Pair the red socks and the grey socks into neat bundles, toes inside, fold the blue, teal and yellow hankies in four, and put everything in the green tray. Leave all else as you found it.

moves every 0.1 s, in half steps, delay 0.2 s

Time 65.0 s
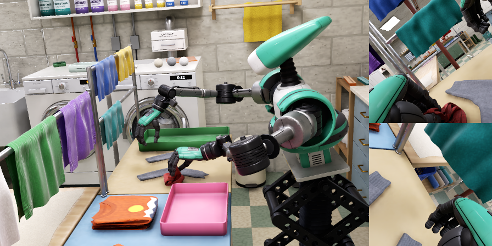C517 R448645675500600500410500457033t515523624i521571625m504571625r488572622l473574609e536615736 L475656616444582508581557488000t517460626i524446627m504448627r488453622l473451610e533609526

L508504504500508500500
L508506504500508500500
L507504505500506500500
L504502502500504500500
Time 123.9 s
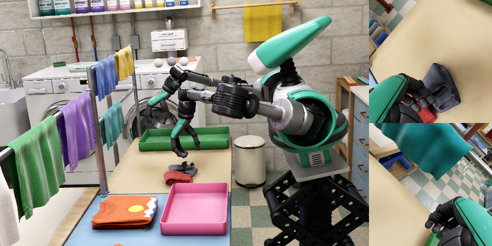C517 R458627688500600500400500495033t515523624i521571625m504571625r487571621l473573609e542608743 L490641631541591488587457474040t515481624i521426625m504426625r488426622l473423609e523576552

L478506523500506500500
L482506519
L490504513
hold
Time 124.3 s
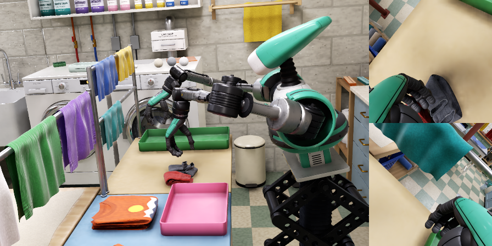C517 R458627688500600500400500495033t515523624i521571625m504571625r487571621l473573609e542608743 L485643636540590486586457471040t515481624i521426625m504426625r488426622l473423609e520578558

hold
hold
L500508497
L502516499
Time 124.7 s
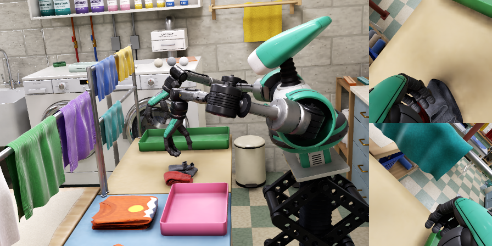C517 R458627688500600500400500495033t515523624i521571625m504571625r487571621l473573609e542608743 L484643637540591486586458471040t515481624i521426625m504426625r488426622l473423609e520578559

L502524499
L500526500
L502526499
L502524499e498504501
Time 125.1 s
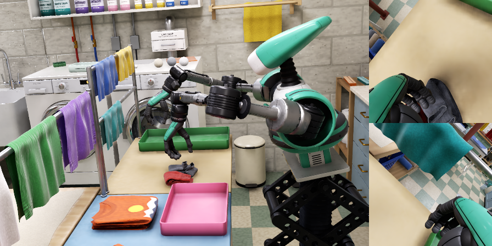C517 R458627688500600500400500495033t515523624i521571625m504571625r487571621l473573609e542608743 L484647637540591486586458471040t515481624i521426625m504426625r488426622l473423609e519580559

L502522499e500500500
L503518500
L504512499
L507508497
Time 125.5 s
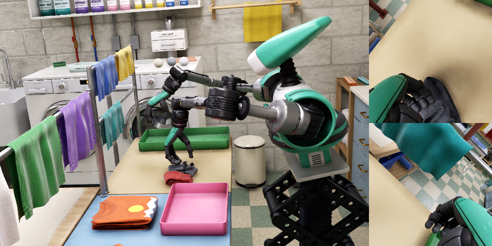C517 R458627688500600500400500495033t515523624i521571625m504571625r487571621l473573609e542607743 L484652637540591486586458471040t515481624i521426625m504426625r488426622l473423609e519581559

L513504494
L518502493
L524502491
L527500489
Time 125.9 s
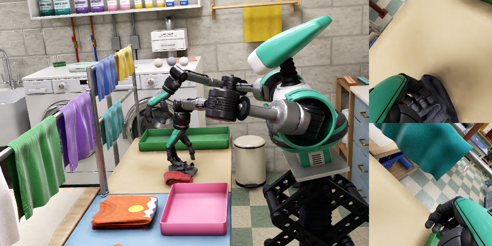C517 R458627688500600500400500495033t515523624i521571625m504571625r487571621l473573609e542608743 L486653636540591486586458471040t515481624i521426625m504426625r488426622l473423609e519581557

L527500489
L522500490
L521502491
L521504491
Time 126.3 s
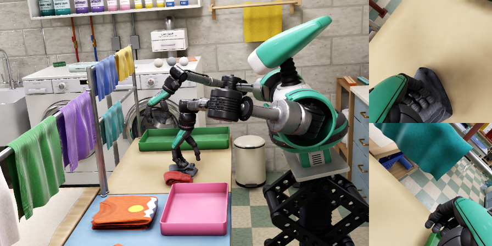C517 R458627688500600500400500495033t515523624i521571625m504571625r487571621l473573609e542607743 L492654634540591486586458471040t515481624i521426625m504426625r488426622l473423609e520580554

L521504491
L521504491
L519504492
L518504493
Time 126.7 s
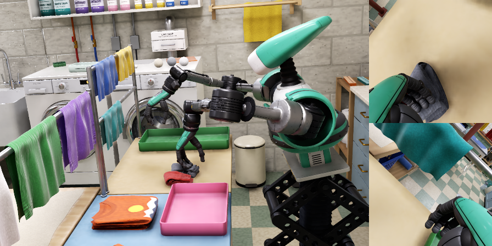C517 R458627688500600500400500495033t515523624i521571625m504571625r487571621l473573609e542608743 L496655632540591486586458471040t515481624i521426625m504426625r488426622l473423609e521580551

L518504493
L517504492e505494496
L515504493
L513502494
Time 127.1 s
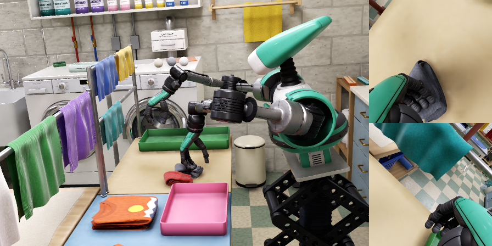C517 R458627688500600500400500495033t515523624i521571625m504571625r487571621l473573609e542608743 L499656631540591486586458471040t515481624i521426625m504426625r488426622l473423609e522580550

L512504496
L509504495
L509504495
L509502495
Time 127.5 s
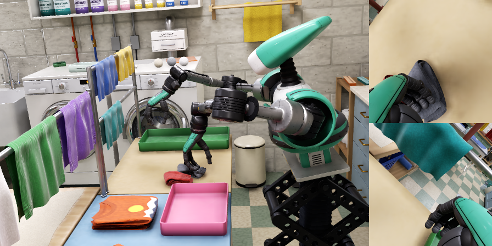C517 R458627688500600500400500495033t515523624i521571625m504571625r487571621l473573609e542608743 L502656630540591486586458471040t515481624i521426625m504426625r488426622l473423609e523579548

L506502498m499500500
hold
hold
hold
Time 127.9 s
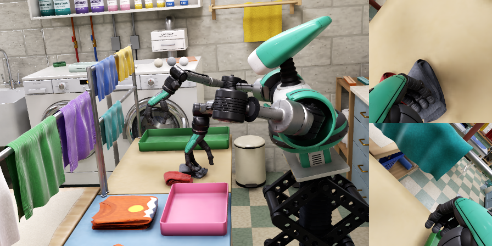C517 R458627688500600500400500495033t515523624i521571625m504571625r487571621l473573609e542608743 L503657629540591486586458471040t515481624i521426625m504426625r488426622l473423609e523579548

L504486499
L507472499
L507464499
L506462498
L503460497501500504500
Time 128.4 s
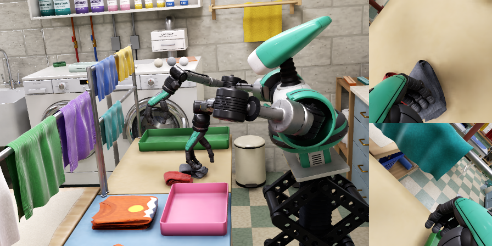C517 R458627688500600500400500495033t515523624i521571625m504571625r487571621l473573609e542608743 L504653629540591486586458471040t515481624i521426625m504426625r488426622l473423609e524578547

L500460500503500507500e515478490
L500460500504498512500
L500462500505496519500
L498464501507494525500
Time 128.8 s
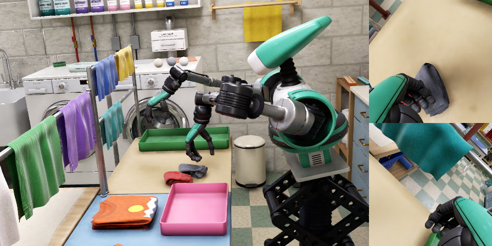C517 R458627688500600500400500495033t515523624i521571625m504571625r487571621l473573609e542608743 L504645629535593488588463470040t515481624i521426625m504426625r488426622l473423609e527574545

L498468501508494527500
L496474501510494528500
L494480502509494531500
L494484502508494529500
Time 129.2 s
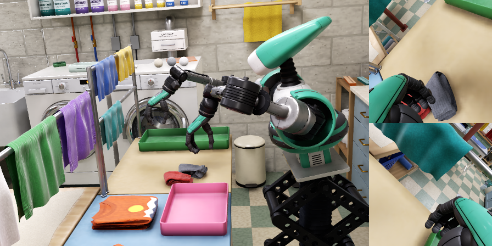C517 R458627688500600500400500495033t515523624i521571625m504571625r487571621l473573609e542608743 L503638629518598495594482473040t515481624i521426625m504426625r488426622l473423609e531570542

L494490502507496525500
L496494501504498515500e509488498
L500498500502498506500
hold
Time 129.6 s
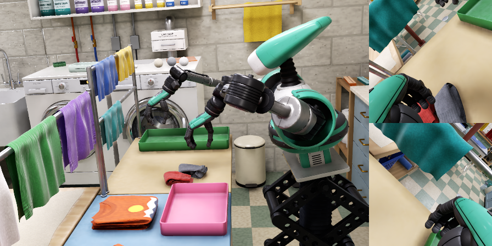C517 R458627688500600500400500495033t515523624i521571625m504571625r487571621l473573609e542608743 L501636630500600500597500475040t515481624i521426625m504426625r488426622l473423609e533568540

L500500500
hold
hold
hold
L499500498
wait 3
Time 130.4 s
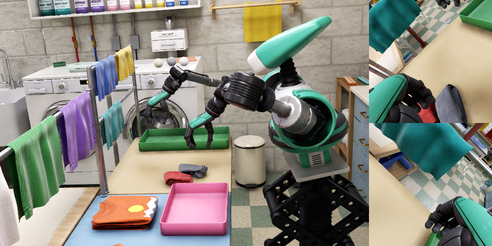C517 R458627688500600500400500495033t515523624i521571625m504571625r487571621l473573609e542608743 L501636630500600500597500476040t515481624i521426625m504426625r488426622l473423609e534568540

R502500493500496500500t500494500i500506500m500506500r500506500l500506500 L500492490r500503500l500503500
R506500485500490500500t500488500i500512500m500511500r500512500l500509500 L495486478500500503500t500495500i500502500m501501500
R508500478500486500500t500484500i500516500m500515500r500516500l500516499 L492480471502500506500t500499500i500501500m500502500l500501500
R510500474500484500500t500482500i500517500m500517500r500517500l500516498 L492478468502500506500t500497500i500501500m500501500l500501500
R510500471500480500500t500482500i500516500m500517500r500515500l500515496 L491474466501500507500t501490498i500505499m500503499
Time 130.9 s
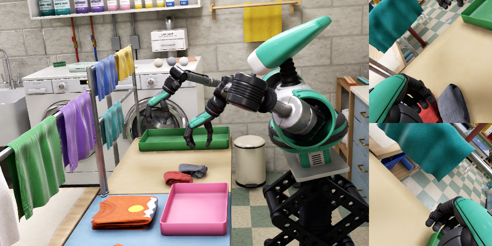C517 R458627686500600500400500490050t515515624i521580625m504580625r487580621l473581610e542608743 L500634627499600500597501476037t515478624i521427625m504427625r488428622l473426609e536569536

R509502470500480500500t500487500i500512500m500512500r500511500l500509496 L488472466501500507500t500500501i500499500m500501500
R509504467500478500500r500507500 L486470463501500507500t500494499i500503500m500503500
R511504463500476500500i500501500r500503500 L484470461502500506500t499504501i500500501m500500501
R511504460500476500500m500501500 L483466460502500506500
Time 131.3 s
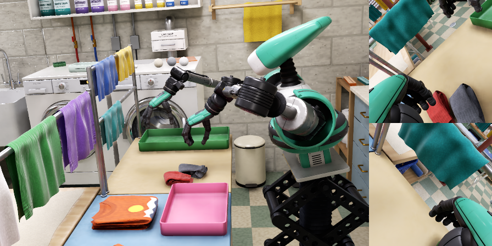C517 R460628680500600500403500477090t515494624i521600626m504599625r487599622l473597606e541609742 L497629620494600502597507476031t515474624i521429625m504429625r488429622l473426609e542571529

R512504457500474500500 L483464463502500509500
R512506454500472500500 L481462464502500509500e533508471
R512508452500472500500 L481460467502500509500
R513510449497470500500 L478456469502500509500
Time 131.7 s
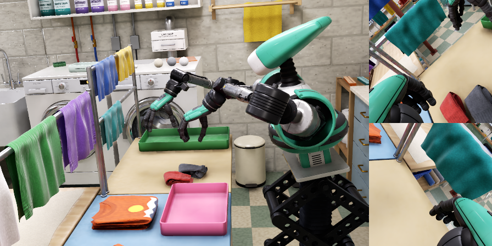C517 R463629672500600501409500459092t515493624i521600626m504600625r487601622l473597606e539610740 L494622612488599503596512476032t515477624i521430625m504429626r488429622l473426609e549574521

R514510448499470498500 L476458470502500509500
R513510446500470500500 L476456473502500509500
R513510443500468500500 L474456474502500509500
R514512438498466501500e477504475 L474454474502500509500
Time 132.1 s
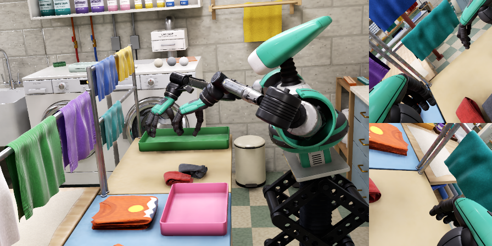C517 R465631661500600500419501441092t515493624i521600626m504600625r487601622l473597606e535612736 L489613606482598505595518476033t515477624i521430625m504429626r488429622l473426609e554576517

R516514431498464501500e475504469 L473454476502502509500e515502490
R517516425500462500500 L471452477503502510500
R517516422500460500500 L470450478503500510500
R517524422500460500500 L468454479502500509500
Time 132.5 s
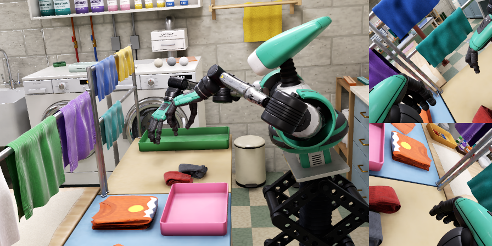C517 R468634647500600500437500423092t515493624i521600626m504600625r487601622l473597606e530613729 L483604600476597506594525476033t515477624i521430625m504429626r488429622l473426609e556577516

R516524423497462500500 L468454482502502509500
R512524432497466500500 L469456484502502509500
R511524440498470501500 L470456485502502509500
R508526453500476500500 L470456488502502509500
